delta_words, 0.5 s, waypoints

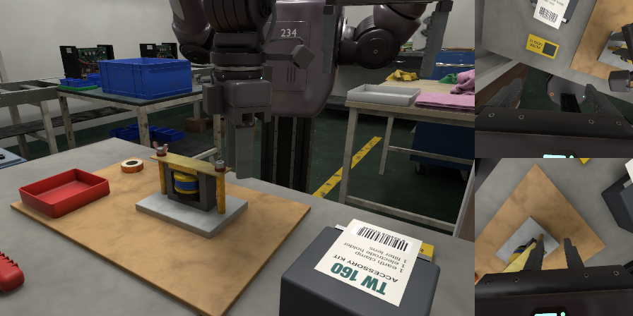R 0 171 414, 0 100 0, 32 0 -95, 34. L 180 38 429, 0 100 0, -94 0 34, 110. Base. Camera 288, 0 36 93, 100 1 0

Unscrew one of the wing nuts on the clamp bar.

R left 38 up 1 away 19 cw 12 open 1 L left 1 tipaway 0 B501500500
